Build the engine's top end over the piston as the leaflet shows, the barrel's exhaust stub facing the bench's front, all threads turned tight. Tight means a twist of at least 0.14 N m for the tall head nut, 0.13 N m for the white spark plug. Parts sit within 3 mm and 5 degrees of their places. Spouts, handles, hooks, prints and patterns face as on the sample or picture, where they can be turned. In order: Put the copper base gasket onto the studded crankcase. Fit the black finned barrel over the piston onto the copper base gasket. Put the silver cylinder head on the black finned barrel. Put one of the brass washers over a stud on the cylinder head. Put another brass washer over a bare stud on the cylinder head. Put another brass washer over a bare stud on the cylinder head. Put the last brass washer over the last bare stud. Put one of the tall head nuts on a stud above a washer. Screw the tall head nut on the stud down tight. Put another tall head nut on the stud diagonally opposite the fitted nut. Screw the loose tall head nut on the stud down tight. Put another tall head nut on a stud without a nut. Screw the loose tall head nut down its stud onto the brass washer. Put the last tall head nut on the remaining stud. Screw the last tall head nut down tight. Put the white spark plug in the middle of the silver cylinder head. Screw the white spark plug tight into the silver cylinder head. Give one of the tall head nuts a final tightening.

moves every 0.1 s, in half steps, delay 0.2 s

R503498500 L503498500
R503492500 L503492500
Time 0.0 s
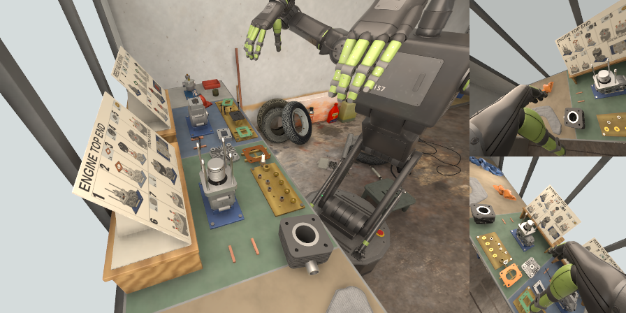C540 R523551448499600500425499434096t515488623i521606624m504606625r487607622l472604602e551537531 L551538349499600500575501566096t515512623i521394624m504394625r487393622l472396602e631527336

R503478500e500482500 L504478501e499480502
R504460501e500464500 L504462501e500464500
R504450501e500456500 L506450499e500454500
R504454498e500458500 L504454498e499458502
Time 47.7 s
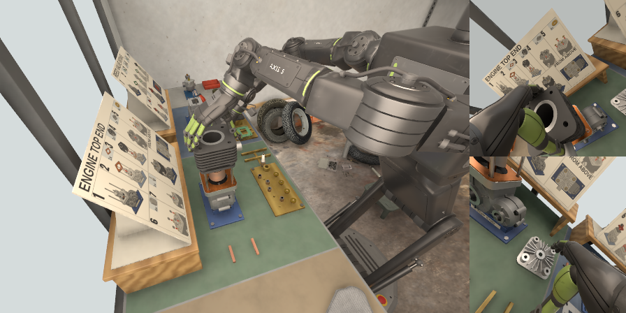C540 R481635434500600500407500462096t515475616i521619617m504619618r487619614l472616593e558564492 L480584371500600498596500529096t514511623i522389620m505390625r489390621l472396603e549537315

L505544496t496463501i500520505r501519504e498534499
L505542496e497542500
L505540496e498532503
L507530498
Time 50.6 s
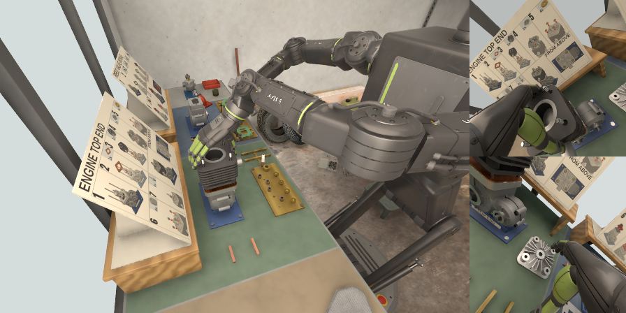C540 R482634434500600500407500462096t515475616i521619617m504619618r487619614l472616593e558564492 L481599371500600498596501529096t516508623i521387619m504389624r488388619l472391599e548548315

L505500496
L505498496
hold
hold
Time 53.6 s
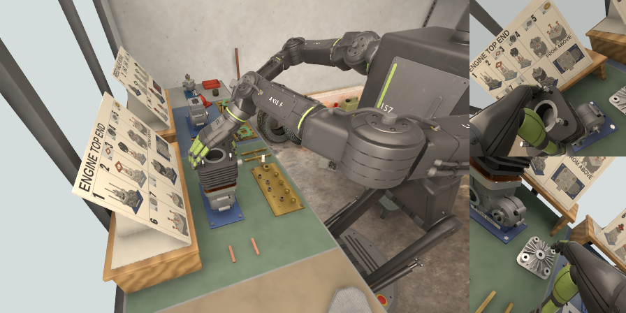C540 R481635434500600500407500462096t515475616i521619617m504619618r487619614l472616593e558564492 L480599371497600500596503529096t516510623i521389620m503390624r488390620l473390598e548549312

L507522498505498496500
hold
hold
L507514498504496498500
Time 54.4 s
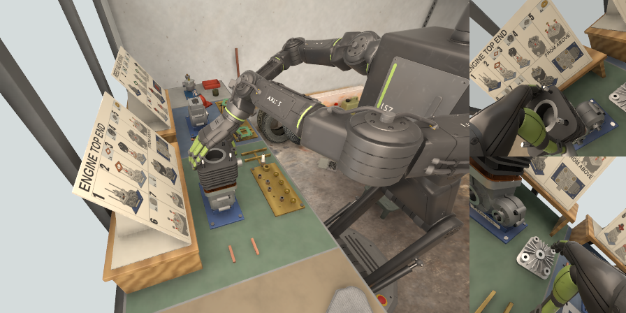C540 R481635434500600500407500462096t515475616i521619617m504619618r487619614l472616593e558564492 L480599371499600499596501528096t518510623i521389620m504390624r487390620l472390599e548549313

hold
hold
hold
L506496499
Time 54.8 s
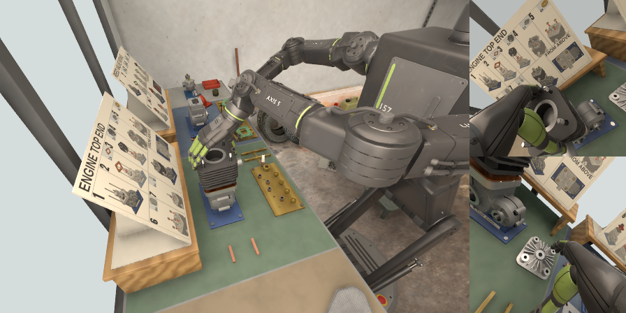C540 R481635434500600500407500462096t515475616i521619617m504619618r487619614l472616593e558564492 L480599371500600499596500528096t518509623i521389620m504390624r487390620l473391599e548548313

L504498498504498501500
hold
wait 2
L504498498499498504500
L504498498496498509500
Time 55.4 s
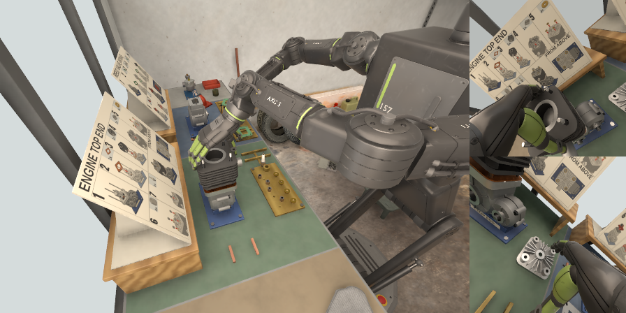C540 R481635434500600500407500462096t515475616i521619617m504619618r487619614l472616593e558564492 L480599371499600500596501528096t518509623i521389620m503390624r487390620l473391599e548549312

L504498498495498504500
L505498496495496496500
L505500496498496493500t497457500i500521505r501506502l499505503
L505500496502496494500
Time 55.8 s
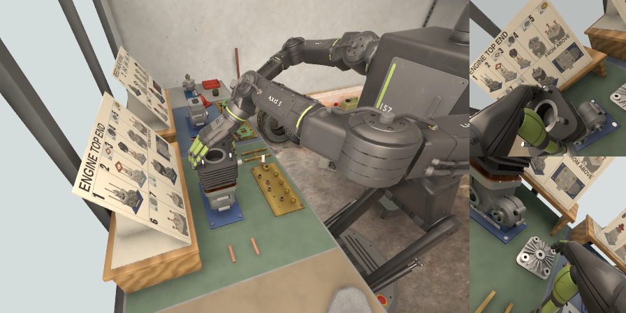C540 R481635434500600500407500462096t515475616i521619617m504619618r487619614l472616593e558564492 L480599371499600497596502527096t519510623i521389620m504390624r487390620l472391599e548548313

L507502498508496493500
L507504498510496493500
L506504499514496495500
L506506499517496498500
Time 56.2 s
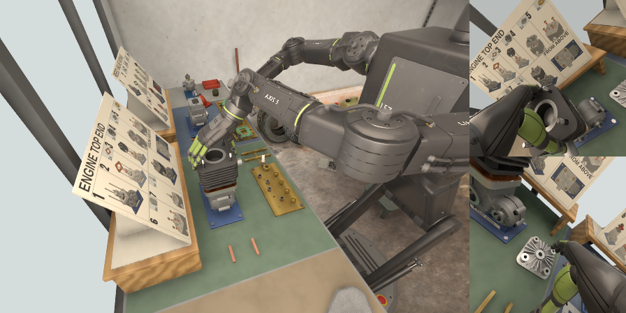C540 R481635434500600500407500462096t515475616i521619617m504619618r487619614l472616593e558564492 L481599371503600497596498527096t519509623i521388620m504390624r488390620l473391599e548549314

L506506499516496502500
L506508499515496504500
L506508499511496506500
L504510501505496506500
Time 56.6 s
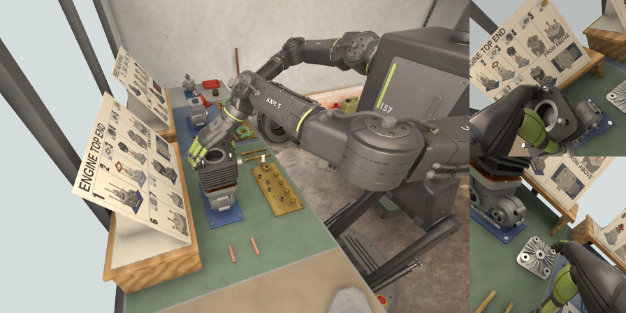C540 R481635434500600500407500462096t515475616i521619617m504619618r487619614l472616593e558564492 L480599371500600502596499527096t518509623i521389620m503390624r488390620l474390598e548550311

L504512501500496507500
L506512499498496506500
L504514498495496504500
L504514498493496502500t496457500m501517502r501507502l498507505
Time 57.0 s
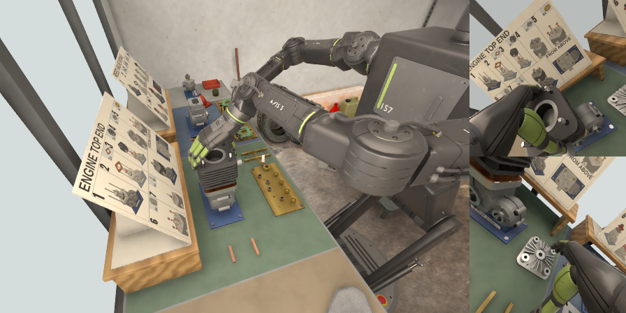C540 R481635434500600500407500462096t515475616i521619617m504619618r487619614l472616593e558564492 L480599371496600502596503527096t518510623i521389620m503390624r488390620l473390598e548550311

L506514499498496499500
L507514498505496496500
L507514498l498505503e500510500
L507514498504496501500e500506500
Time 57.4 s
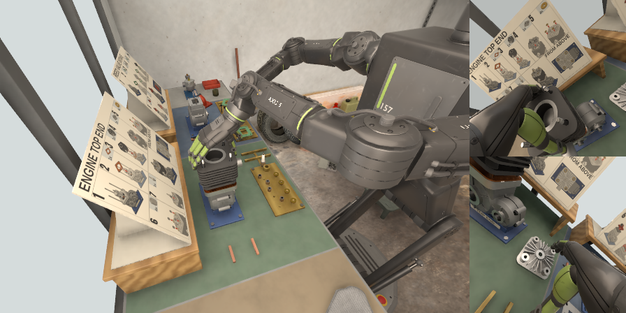C540 R481635434500600500407500462096t515475616i521619617m504619618r487619614l472616593e558564492 L480599371499600499596501527096t518510623i521389620m504390624r488390620l473391599e548550313

Le501508498
hold
hold
L507506498r500506502l499507505
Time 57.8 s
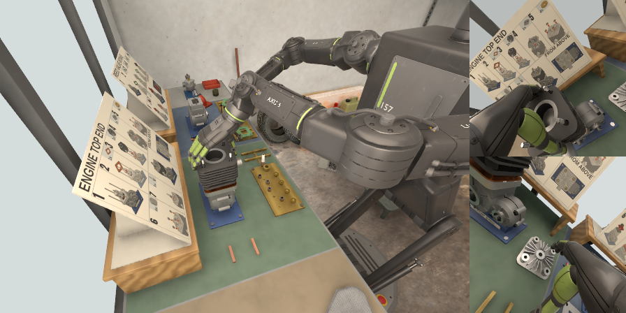C540 R481635434500600500407500462096t515475616i521619617m504619618r487619614l472616593e558564492 L480599371499600499596501527096t518510623i521389620m504390624r488390620l472390598e548549313

L507500498
L506494499
L505488496
L507486498r500507502l499505503
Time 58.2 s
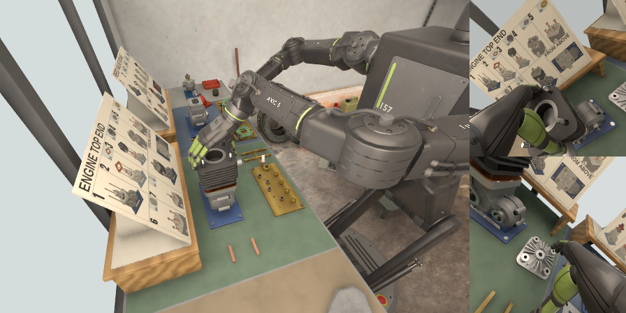C540 R481635434500600500407500462096t515475616i521619617m504619618r487619614l472616593e558564492 L480599371500600499596500527096t518510623i521389620m504390624r488390620l473391599e548549313

hold
L506488499504498501500
hold
hold
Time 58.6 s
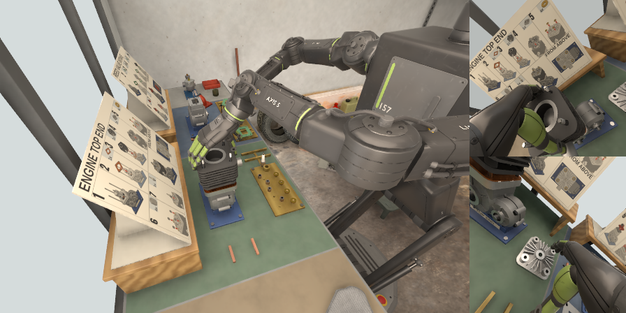C540 R481635434500600500407500462096t515475616i521619617m504619618r487619614l472616593e558564492 L480599371500600500596500527096t518510623i521389620m504390625r488390620l473391599e548549312

L504492501
L504494501502496501500
hold
hold
L503494500497496508500
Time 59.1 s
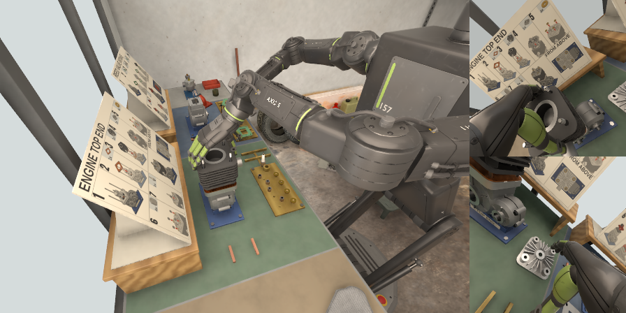C540 R481635434500600501407500462096t515475616i521619617m504619618r487619614l472616593e558563492 L480599370500600500596500527096t517510623i521389620m504390625r487390620l473391599e548549312

L504494498492498514500
L504494498491498506500
L504496498492496497500
Re500502500 L504496498495496494500e499494524
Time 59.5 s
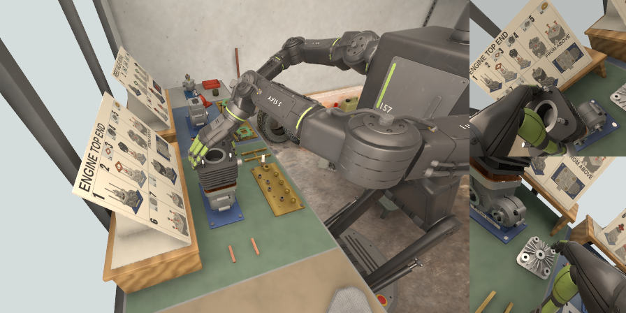C540 R481635434500600500407500462096t515475616i521619617m504619618r487619614l472616593e558564492 L480599370497600497596503526096t518510623i521389620m504391625r487390620l473392599e548549313

L506498499502496491500
L506498499509496492500
L507500498513496492500
L506500499515496496500t496456500i501522506r501507502l499503502
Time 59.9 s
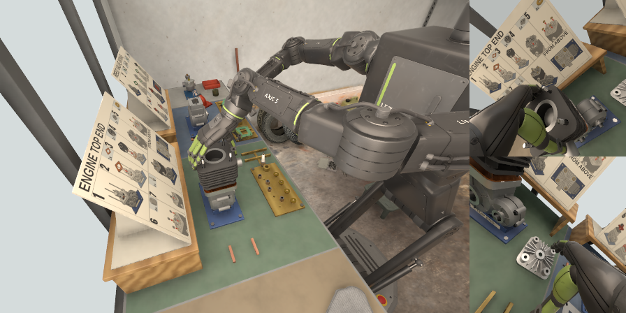C540 R481635434500600500407500462096t515475616i521619617m504619618r487619614l472616593e558564492 L480599370503600495596498527096t518510623i521389620m504390625r487390620l472392600e548548315

L506502499517496498500
L506504499516496502500
L504504501515496506500
L504506501510496507500
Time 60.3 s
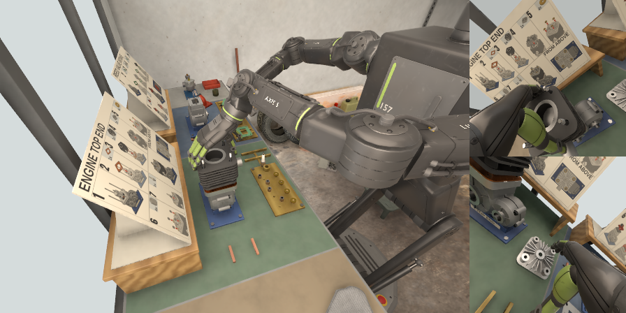C540 R481635434500600500407500462096t515475616i521619617m504619618r487619614l472616593e558564492 L480599371503600502596497527096t518510623i521388620m503389624r487390620l473391599e548549312

L504506501504498511500
L503508500498498509500l497506504e501500498
L503508500494498508500
L504508498489498504500
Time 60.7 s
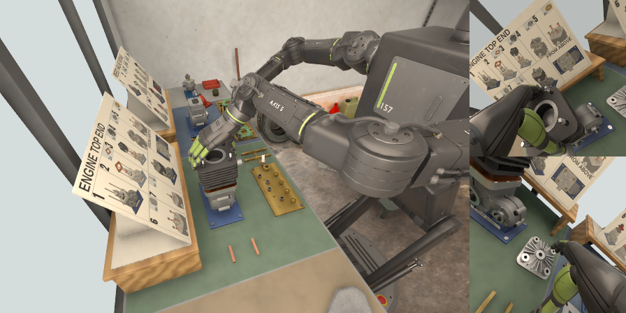C540 R481635434500600500407500462096t515475616i521619617m504619618r487619614l472616593e558564492 L480599371496600504596503528096t517510623i522389620m503390625r488390620l473390598e549550310

L504508498489498502500
L504510498497498498500
L505510496505496496500
L507510498507496498500
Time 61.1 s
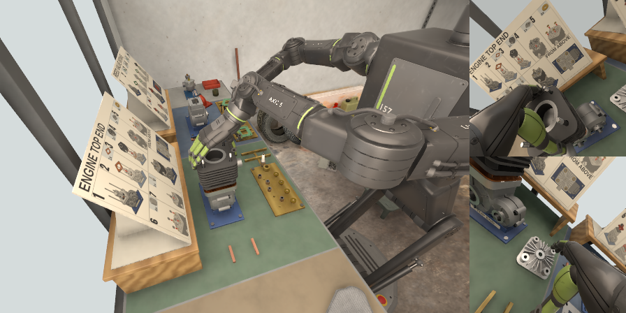C540 R481635434500600500407500462096t515475616i521619617m504619618r487619614l472616593e558564492 L480599371497600498596504527096t517511623i522389621m504391625r488391620l472390599e548549313

hold
Lt498455500i500520505m501516501r500505501l498506504
hold
Ll497496497
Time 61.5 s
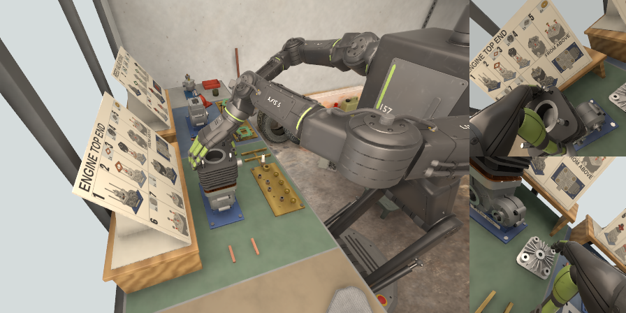C540 R481635434500600500407500462096t515475616i521619617m504619618r487619614l472616593e558564492 L480599371499600499596501527096t517511623i522389620m504391625r488390620l472390599e548549313

Li500521505r501506502l495494495
Ll494495496
Lt498458500i499523506m500519502r500508503l494496496
L502508497r500509503l495496496
Ll499497497
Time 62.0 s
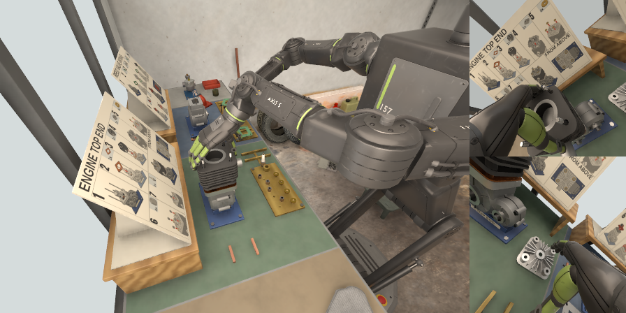C540 R481635434500600500407500462096t515475616i521619617m504619618r487619614l472616593e558564492 L481599371499600500596501528096t517509623i522387620m504389624r488388619l467385595e548549313

Lt499458500l501499499
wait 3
L505512496
L505516496
L505520496
L504524495
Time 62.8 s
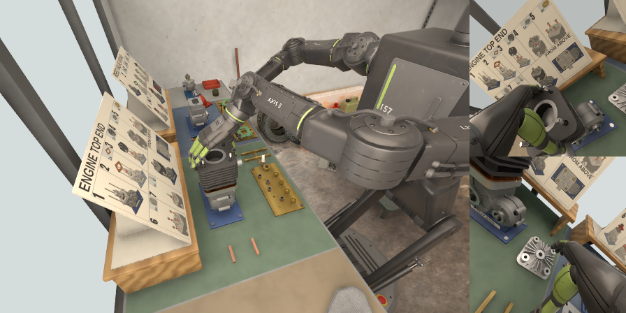C540 R481635434500600500407500462096t515475616i521619617m504619618r487619614l472616593e558564492 L480600371498600501596501529096t516509623i522388620m504390624r488389620l467385594e548550313

L504530495
L505534496
L505538496
L504542495
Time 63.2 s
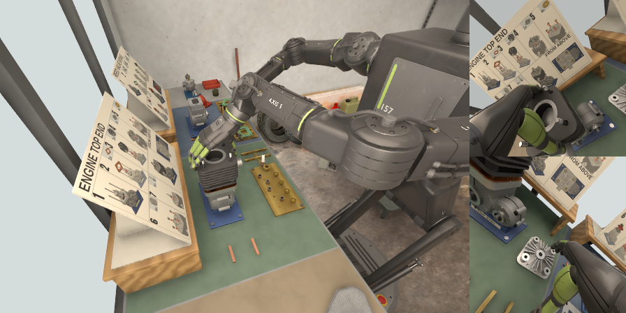C540 R482634434500600500407500462096t515475616i521619617m504619618r487619614l472616593e558565492 L480600371498600501596502528096t516509623i522388620m504390624r488389620l467384594e548550313

hold
Ll502500500
Ll503499499
Ll503499499
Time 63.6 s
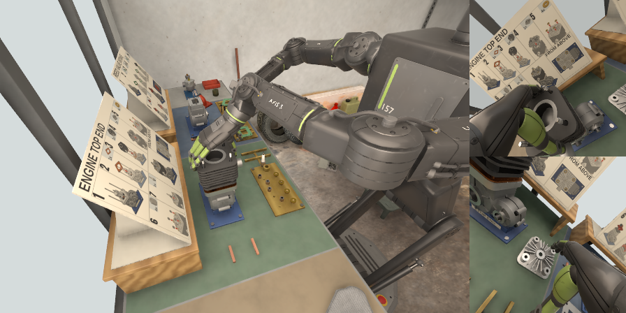C540 R482634434500600500407500462096t515475616i521619617m504619618r487619614l472616593e558565492 L480600371498600501596502529096t516509623i522388620m503390624r488389620l467384594e548550313

hold
Ll499500500
hold
L504534495
L504528495
L504522495
L504516495
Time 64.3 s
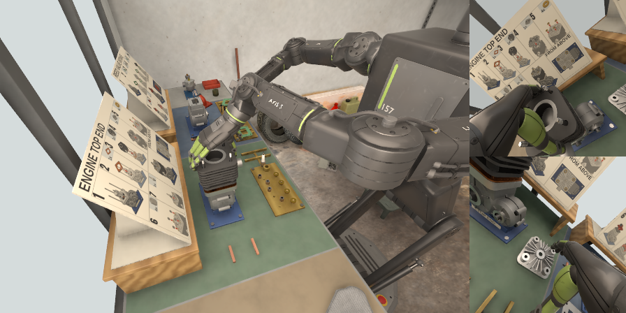C540 R482634434500600500407500462096t515475616i521619617m504619618r487619614l472616593e558565492 L480600371498600501596502529096t516509623i522388620m503390624r488389620l469384593e548550313

L504512495501500498500
L505512494506500499500
L505512494506500499500
L505512494506500499500
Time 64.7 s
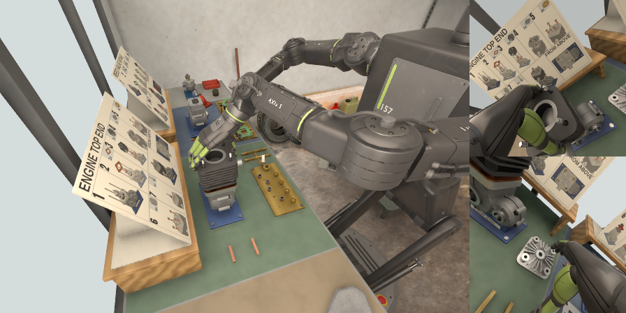C540 R481635434500600500407500462096t515475616i521619617m504619618r487619614l472616593e558565492 L480600371498600502596501528096t516509623i522388620m503390624r488389620l469384593e548550312

hold
hold
hold
L505508494
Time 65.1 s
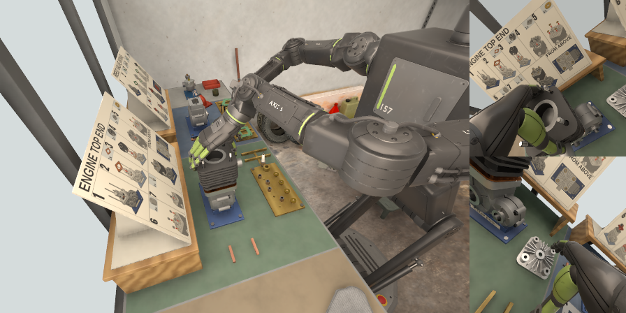C540 R481635434500600500407500462096t515475616i521619617m504619618r487619614l472616593e558565492 L480600371497600504596502528096t516509623i522388620m503390624r488389620l469384593e548551310

L505504494501500498500
L506498495
L506494495e501494498
L505490496502500501500e501494498
L505486496e501494498
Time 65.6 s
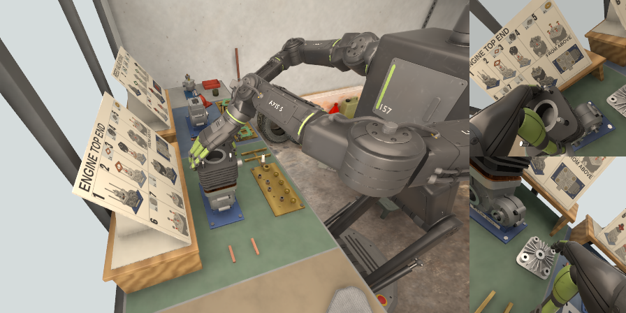C540 R481635434500600500407500462096t515475616i521619617m504619618r487619614l472616593e558564492 L480599371497600504596501528096t517509623i522388620m503390624r488389620l469384593e548551310

Le499494502
L505486496
hold
hold
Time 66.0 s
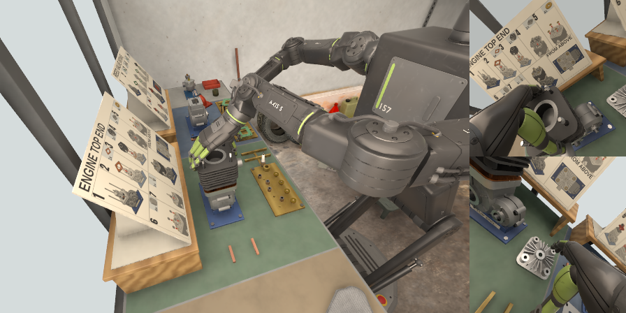C540 R481635434500600500407500462096t515475616i521619617m504619618r487619614l472616593e558564492 L480599371497600505596501528096t517509623i522388620m503390624r488389620l469384593e549550309

hold
L504484498503500502500
hold
L504484498503500502500
hold
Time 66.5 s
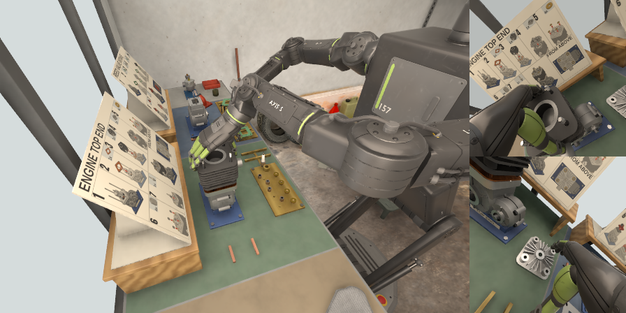C540 R481635434500600500407500462096t515475616i521619617m504619618r487619614l472616593e558564492 L480599371497600506596502529096t517509623i522389620m503390624r488390620l469384593e549550309

hold
L504480498
L503478500499500502500
L501474498
L501472498500500500500
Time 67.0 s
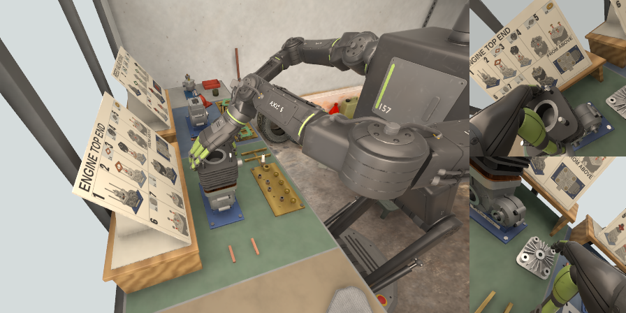C540 R481635434500600500407500462096t515475616i521619617m504619618r487619614l472616593e558564492 L480599371497600506596502529096t516510623i522389620m503390624r488390620l469384593e549550309

L501474498
hold
hold
hold
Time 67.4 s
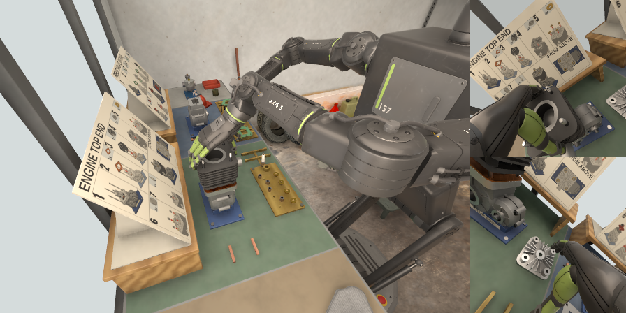C540 R481635434500600500407500462096t515475616i521619617m504619618r487619614l472616593e558564492 L480598371497600505596501529096t516510623i521389620m503390624r487390620l469384593e549549309

L503480500
hold
L503484500
L503488500
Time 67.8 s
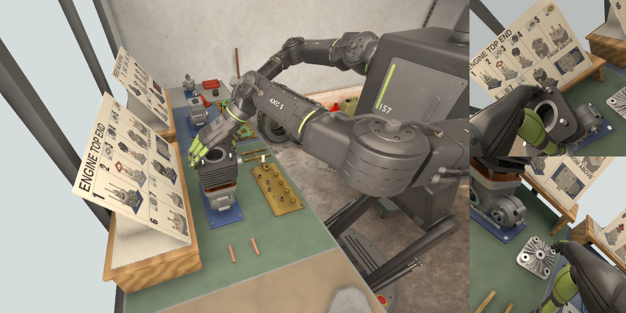C540 R481635434500600501407500462096t515475616i521619617m504619618r487619614l472616593e558564492 L480598371497600506596502529096t516510623i521389620m503390624r487390620l469384593e549549309

L504492498
L504494498
L504498498500500500500
L504502498
L504504498
hold
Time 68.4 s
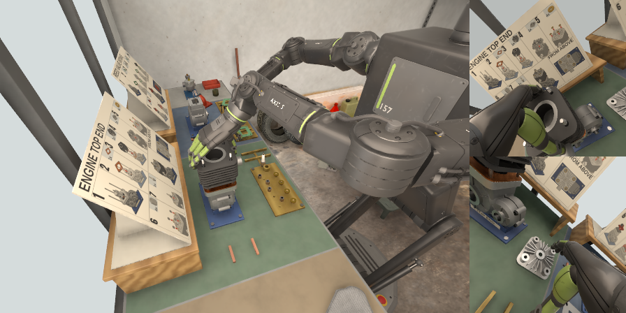C540 R481635434500600500407500462096t515475616i521619617m504619618r487619614l472616593e558564492 L480598371496600506596502529096t516510623i521389620m503390624r487390620l469384593e549549309

L504504498
hold
L504502498499500502500
hold
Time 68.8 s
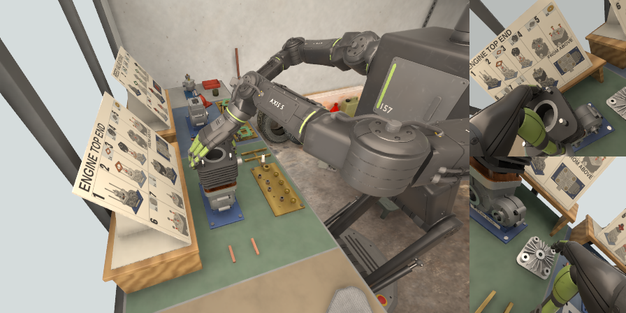C540 R481635434500600500407500462096t515475616i521619617m504619618r487619614l472616593e558564492 L480598371496600506596502529096t516510623i522389620m503390624r487390620l469384593e549549309

hold
L505504496502500501500
L505506496503500502500
L505508496
L505510496
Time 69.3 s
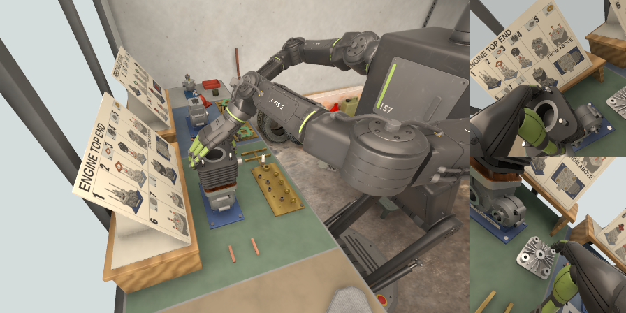C540 R481635434500600500407500462096t515475616i521619617m504619618r487619614l472616593e558564492 L480598371496600506596502529096t516510623i522389620m503390624r488390620l469384593e549550309

L505512496
L505514496
hold
L505514496
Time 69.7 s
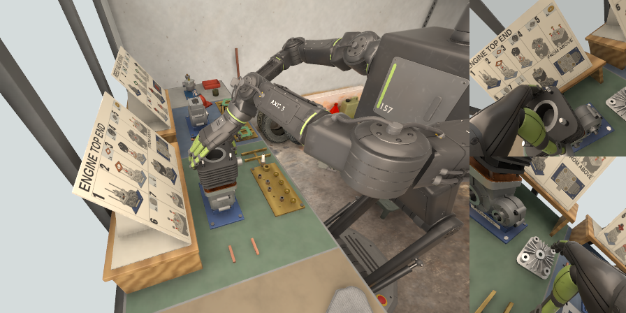C540 R481635434500600500407500462096t515475616i521619617m504619618r487619614l472616593e558564492 L480598371496600507596502528096t516510623i522389620m503390624r488390620l469384593e549550309

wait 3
L506512495503500502500
L508512493
hold
L508512493502500501500
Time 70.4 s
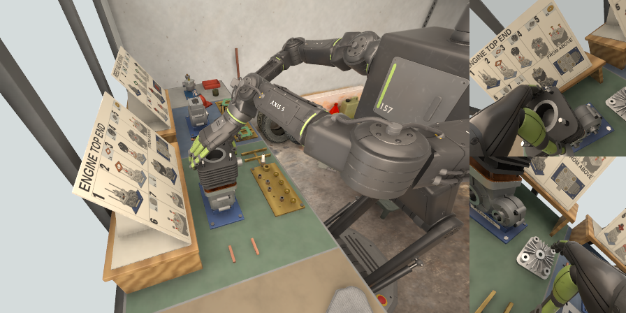C540 R481635434500600500407500462096t515475616i521619617m504619618r487619614l472616593e558564492 L480599371495600508596502528096t516510623i522389620m503390624r488390620l469384593e549550308

hold
hold
L507510490504498501500
L510508487508498503500
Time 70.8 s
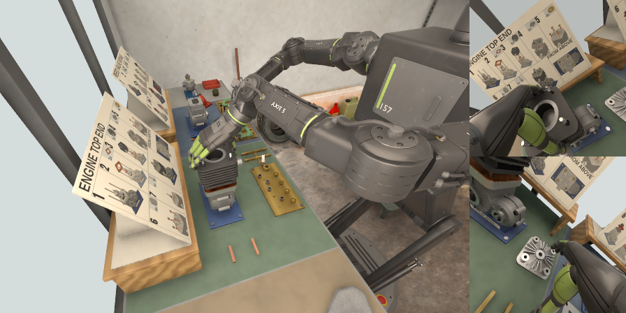C540 R481635434500600500407500462096t515475616i521619617m504619618r487619614l472616593e558564492 L480599371495600508596503528096t517510623i522389620m503390624r488390620l469384593e549551308

hold
hold
hold
hold
